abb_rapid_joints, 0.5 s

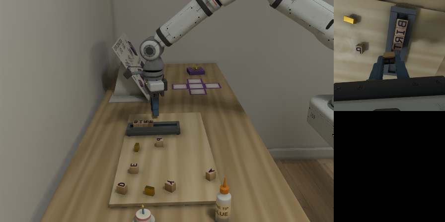R joints 10 51 77 0 51 -25, 699 -114 108, 0 0 -100, 25 -97 0, 23. Torso joints 543. Base. Camera 644 884 543, 1 -92 -40, -100 0 -2
MoveAbsJ [10.1,51.4,77.4,0.0,51.2,-24.7], vmax, fine, tool0;
g_MoveTo 22.9;
Set_torso [543.2];
Set_base [0.0,0.0,0.0];

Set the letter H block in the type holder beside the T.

MoveAbsJ [11.6,52.9,77.9,-0.5,49.4,-13.0], vmax, fine, tool0;
g_MoveTo 13.0;
Set_base [0.2,0.0,0.0];
